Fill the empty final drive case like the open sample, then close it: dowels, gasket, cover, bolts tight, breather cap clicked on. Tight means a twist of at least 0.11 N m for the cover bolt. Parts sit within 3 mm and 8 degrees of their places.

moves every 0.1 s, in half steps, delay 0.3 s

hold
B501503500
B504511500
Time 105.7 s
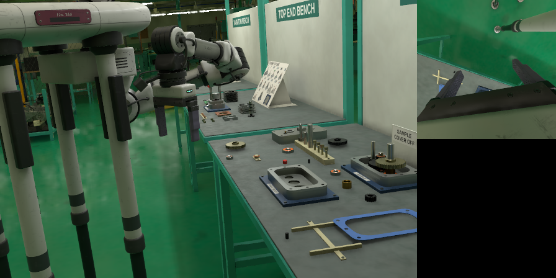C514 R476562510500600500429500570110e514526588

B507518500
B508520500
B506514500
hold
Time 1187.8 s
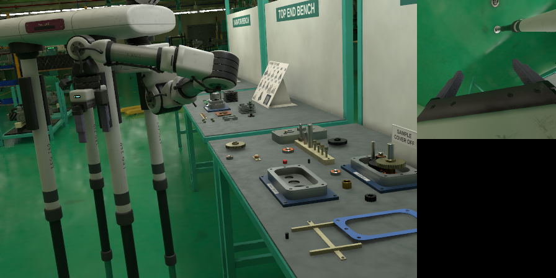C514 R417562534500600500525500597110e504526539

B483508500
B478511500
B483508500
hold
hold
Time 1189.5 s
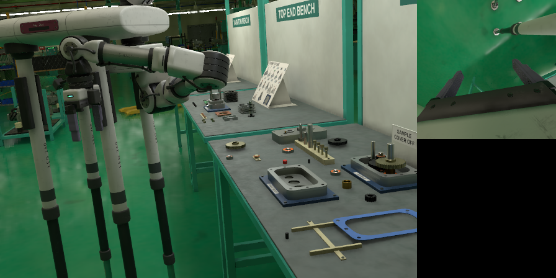C514 R412562539501600500525500597110e499526544

hold
hold
hold
hold
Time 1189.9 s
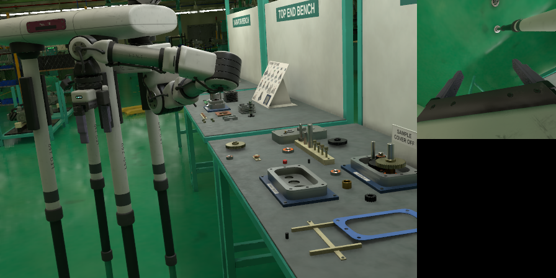C514 R419562533500600500525500597110e505526538

hold
hold
B497501500
B488505500
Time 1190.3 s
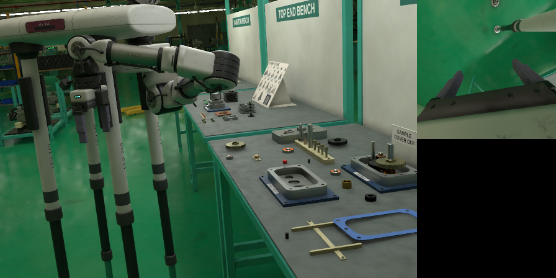C514 R418562533500600500525500597110e505526539

B479510500
B477511500
B486507500
hold
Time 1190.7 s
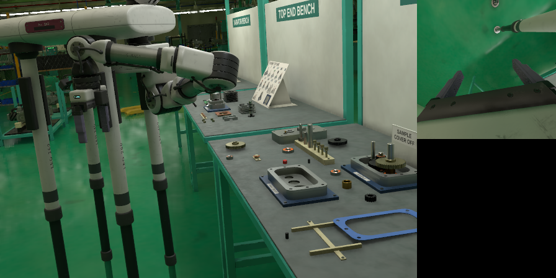C514 R416562534500600500525500597110e503526540

hold
hold
hold
hold
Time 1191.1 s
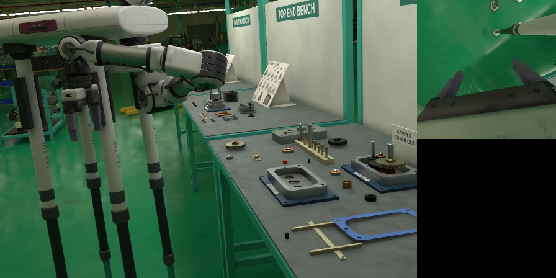C514 R411562539500600500525500597110e498526544

hold
hold
hold
B503499500
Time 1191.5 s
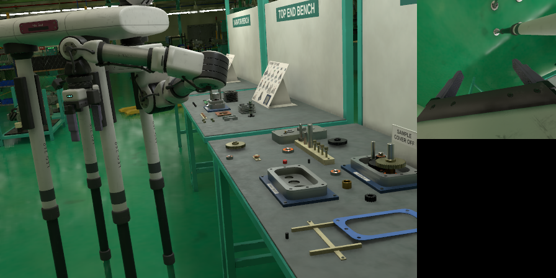C514 R411562539500600500525500597110e498526544

B511496500
B521493500
B525492500
B517495500
hold
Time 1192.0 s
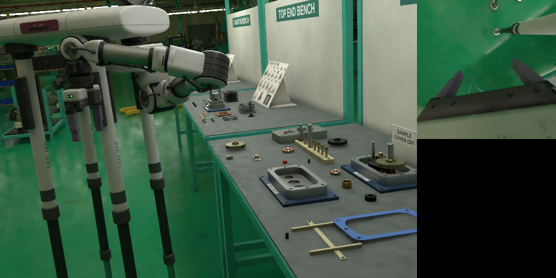C514 R413562537501600500525500597110e502526542

hold
hold
hold
hold
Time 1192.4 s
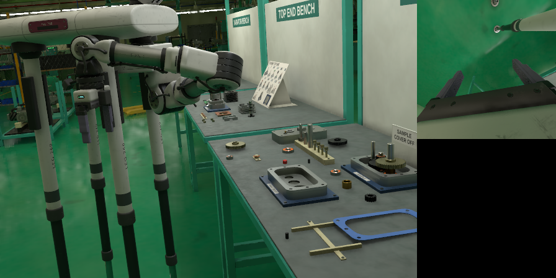C514 R419562534500600500525500597110e506526539

hold
hold
B495502500
B485506500
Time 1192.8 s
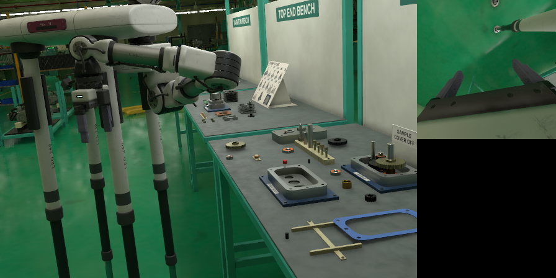C514 R418562534500600500525500597110e506526539

B476509500
B478508500
B489504500
hold
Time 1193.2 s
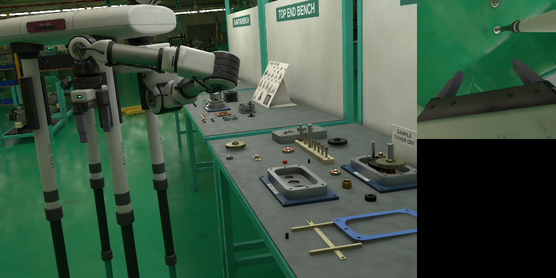C514 R417562535500600500525500597110e503526541

hold
hold
hold
hold
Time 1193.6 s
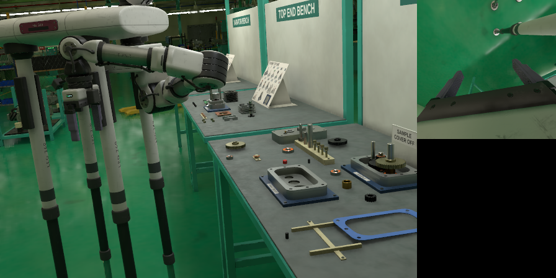C514 R411562539500600500525500597110e498526545

hold
B504498500
B513492500
B521487500
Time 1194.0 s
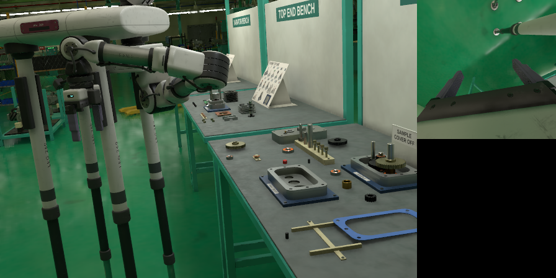C514 R411562539500600500525500597110e499526545

B521488500
B511494500
hold
hold
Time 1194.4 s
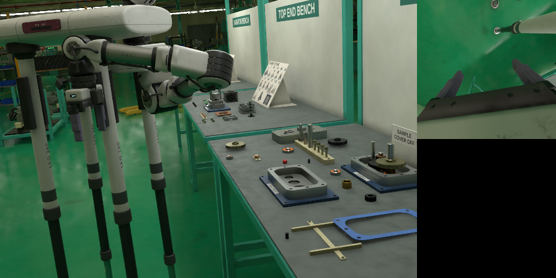C514 R415562535500600500525500597110e502526541

hold
hold
hold
hold
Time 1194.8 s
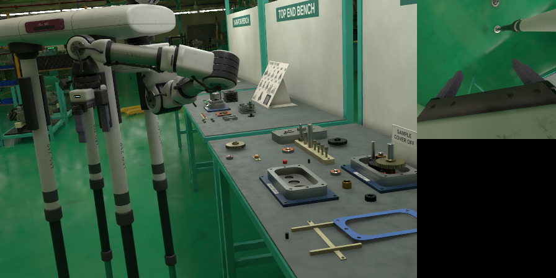C514 R417562533500600500525500597110e505526538

hold
hold
B497502500
B488506500
